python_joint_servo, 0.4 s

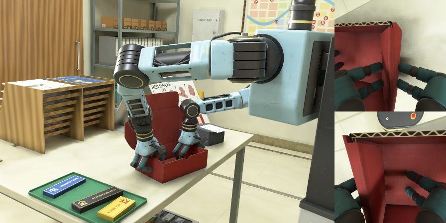R joints 51 18 -78 76 52 -83 -30, 464 -73 10, 0 -7 -100, 4 100 -7, 60, tips 19 -38 120, 19 39 120, -19 39 120, -19 -38 120. L joints 85 31 -126 84 103 -41 -48, 474 126 22, -1 -26 -97, 3 97 -26, 23, tips 19 20 107, 19 -19 108, -19 -19 108, -19 19 107. Torso joints 773. Base. Camera -336 911 516, 67 -70 -23, -72 -70 5
right.servo_j([0.893, 0.317, -1.361, 1.331, 0.915, -1.455, -0.523])
right.gripper.move(0.060)
right.move_thumb(0.019, -0.038, 0.120)
right.move_index(0.019, 0.039, 0.120)
right.move_middle(-0.019, 0.039, 0.120)
right.move_ring(-0.019, -0.038, 0.120)
left.servo_j([1.487, 0.549, -2.193, 1.468, 1.806, -0.712, -0.832])
left.gripper.move(0.023)
left.move_thumb(0.019, 0.020, 0.107)
left.move_index(0.019, -0.019, 0.108)
left.move_middle(-0.019, -0.019, 0.108)
left.move_ring(-0.019, 0.019, 0.107)
torso.move(0.773)
base.move(0.000, 0.000, 0.000)

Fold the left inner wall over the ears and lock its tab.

right.servo_j([0.893, 0.298, -1.374, 1.305, 0.902, -1.459, -0.517])
right.gripper.move(0.065)
right.move_index(0.019, 0.044, 0.122)
right.move_middle(-0.019, 0.043, 0.121)
left.servo_j([1.515, 0.477, -2.211, 1.465, 1.673, -0.817, -0.663])
left.gripper.move(0.003)
left.move_thumb(0.019, 0.014, 0.106)
left.move_index(0.019, -0.012, 0.105)
left.move_middle(-0.019, -0.011, 0.104)
left.move_ring(-0.019, 0.011, 0.104)
torso.move(0.771)
